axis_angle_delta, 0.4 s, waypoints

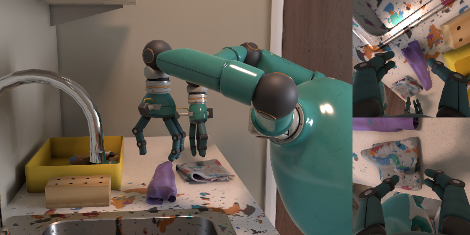R 306 246 60, -17 14 -98, 74 -64 -22, 53, tips 0 -34 145, 12 36 146, -12 35 146. L 228 531 133, 1 0 -100, 98 19 1, 69, tips 0 44 145, 12 -43 147, -12 -43 147. Base. Camera -451 1310 412, 61 -77 -18, -78 -62 -1

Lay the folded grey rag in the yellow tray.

right position: -0.1 0.6 -3.3; rotation: -0.01 0.02 1.00 2.6; gripper: 5.2; thumb: 0.0 0.1 0.0; index: 0.0 -0.2 0.0; middle: 0.0 -0.2 0.0
left position: 0.0 0.0 0.0; gripper: 7.0; thumb: 0.0 0.0 0.0; middle: 0.0 -0.1 0.0
base: 0.0 0.0 0.0
